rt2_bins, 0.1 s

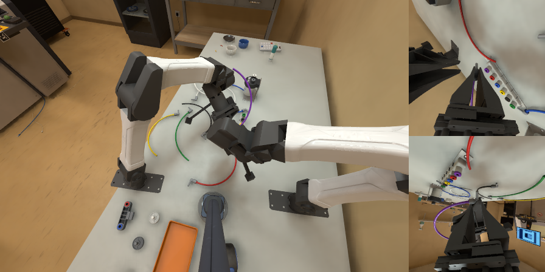R 217 -35 116, 71 27 -66, -58 76 -31, 20. L 258 -9 96, -48 -56 -67, 75 13 -64, 9. Camera -74 12 599, 53 8 -85, 14 -99 -1

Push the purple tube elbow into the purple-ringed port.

0 122 129 130 119 122 147 161 134 116 128 140 101 116 255
